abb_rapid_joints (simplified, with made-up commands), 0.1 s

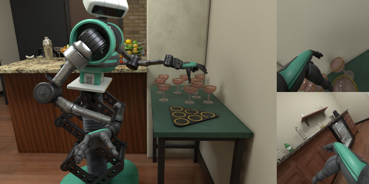R joints -41 8 15 120 113 98 3, 118 -544 77, 31 -93 -20, -92 -34 17, 96, tips 15 -12 123, 21 106 124, 4 106 125, -13 107 122, -28 104 102. L joints 42 43 -48 110 -9 -65 61, 616 189 172, 53 15 -83, -84 -4 -54, 96, tips 15 12 123, 23 -106 124, 6 -106 125, -10 -40 66, -22 -39 60. Torso joints 239. Base. Camera 271 -1140 465, -3 96 -28, 100 3 -1
T_ROB_R: MoveAbsJ [-41.2,8.2,14.5,119.7,112.8,98.0,2.6], v10, fine, tool0;
T_ROB_R: g_MoveTo 96.0;
T_ROB_R: Set_thumb [14.9,-12.1,123.1];
T_ROB_R: Set_index [21.1,105.7,124.2];
T_ROB_R: Set_middle [3.9,106.3,125.3];
T_ROB_R: Set_ring [-12.6,106.7,121.6];
T_ROB_R: Set_little [-28.1,104.4,102.2];
T_ROB_L: MoveAbsJ [41.9,42.5,-48.0,110.4,-8.6,-65.0,61.1], v10, fine, tool0;
T_ROB_L: g_MoveTo 96.0;
T_ROB_L: Set_thumb [15.1,12.3,123.0];
T_ROB_L: Set_index [23.3,-105.5,124.3];
T_ROB_L: Set_middle [6.1,-106.2,125.3];
T_ROB_L: Set_ring [-10.2,-40.1,66.1];
T_ROB_L: Set_little [-21.6,-39.4,59.6];
Set_torso [239.3];
Set_base [0.0,0.0,0.0];

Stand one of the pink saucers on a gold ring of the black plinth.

T_ROB_R: MoveAbsJ [-41.2,8.2,14.6,119.9,112.8,98.0,2.5], v10, fine, tool0;
T_ROB_L: MoveAbsJ [42.6,43.2,-44.6,112.1,4.4,-70.9,72.4], v150, fine, tool0;
T_ROB_L: Set_thumb [15.0,12.0,123.1];
T_ROB_L: Set_index [23.1,-105.6,124.2];
T_ROB_L: Set_middle [6.2,-106.2,125.3];
T_ROB_L: Set_ring [-9.5,-40.4,66.4];
T_ROB_L: Set_little [-21.3,-39.5,59.6];
Set_base [0.1,-0.1,0.0];
